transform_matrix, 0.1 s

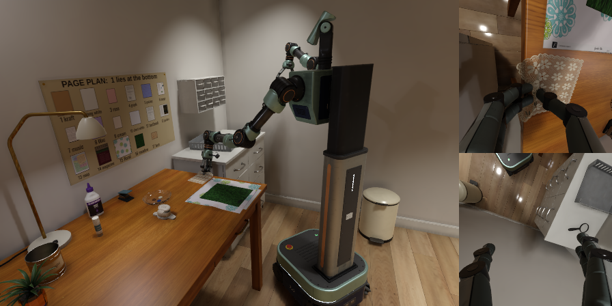R 692 -273 518, 10 13 -99, 46 88 16, 126, tips 0 -75 146, 12 74 147, -12 74 147. L 490 525 21, -19 33 -92, -57 73 38, 2, tips 0 9 146, 12 -11 147, -12 -10 147. Base. Camera -873 978 640, 86 -40 -33, -44 -89 -6
right matrix: -0.884 0.456 0.102 0.692 0.466 0.876 0.126 -0.273 -0.032 0.158 -0.987 0.518; gripper: 0.126; thumb: 0.000 -0.075 0.146; index: 0.012 0.074 0.147; middle: -0.012 0.074 0.147
left matrix: -0.798 -0.572 -0.189 0.490 -0.600 0.729 0.330 0.525 -0.051 0.377 -0.925 0.021; gripper: 0.002; thumb: 0.000 0.009 0.146; index: 0.012 -0.011 0.147; middle: -0.012 -0.010 0.147
base: 0.000 0.000 0.000

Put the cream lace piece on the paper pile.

right matrix: -0.884 0.456 0.102 0.692 0.466 0.876 0.126 -0.273 -0.032 0.159 -0.987 0.518
left matrix: -0.798 -0.572 -0.189 0.491 -0.600 0.729 0.330 0.524 -0.051 0.377 -0.925 0.020; gripper: 0.000; thumb: 0.000 0.003 0.146; index: 0.012 -0.006 0.147; middle: -0.012 -0.005 0.147
